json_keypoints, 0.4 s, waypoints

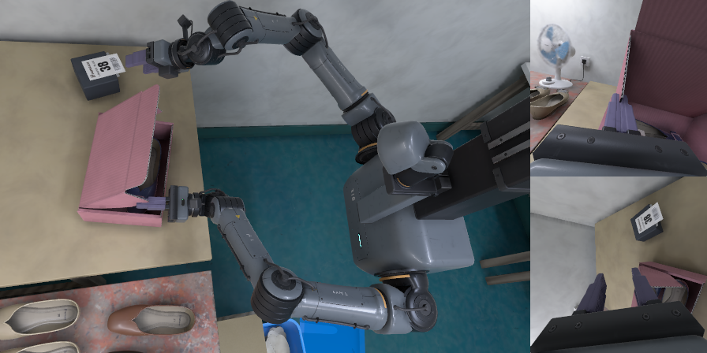R 691 -369 354, 73 -20 -66, -69 -25 -68, 46. L 678 -64 165, 100 1 9, 0 -100 7, 2. Base. Camera 625 241 1173, -27 -35 -90, -96 6 26
{"right": {"points": [603.5, -346.0, 433.3, 713.5, -361.2, 376.9, 667.9, -377.6, 331.5]}, "left": {"points": [558.2, -65.0, 154.1, 677.7, -74.9, 165.7, 677.6, -53.0, 164.3]}, "base": [0.0, 0.0, 0.000]}

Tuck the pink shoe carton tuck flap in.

{"right": {"points": [619.0, -279.0, 453.3, 721.0, -289.5, 382.8, 670.1, -290.0, 340.3]}, "left": {"points": [556.9, -65.4, 153.9, 676.6, -74.4, 163.5, 676.5, -54.3, 162.2]}}
